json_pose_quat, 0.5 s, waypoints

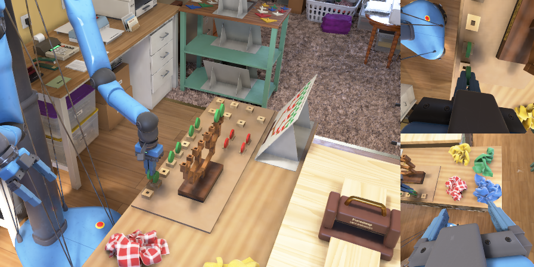R 389 -428 344, 61 16 -78, 26 -97 0, 94. L 501 -12 128, 1 -1 -100, 100 0 1, 9. Base. Camera 1135 -1088 1204, -30 75 -59, 92 39 3
{"right": {"position": [0.389, -0.428, 0.344], "rotation": [0.044, -0.935, -0.123, -0.331], "gripper": 0.094}, "left": {"position": [0.501, -0.012, 0.128], "rotation": [0.006, 0.706, 0.708, 0.002], "gripper": 0.009}, "base": [0.000, 0.000, 0.000]}

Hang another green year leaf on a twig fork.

{"left": {"position": [0.565, 0.134, 0.253], "rotation": [0.015, 0.706, 0.708, -0.014], "gripper": 0.000}}
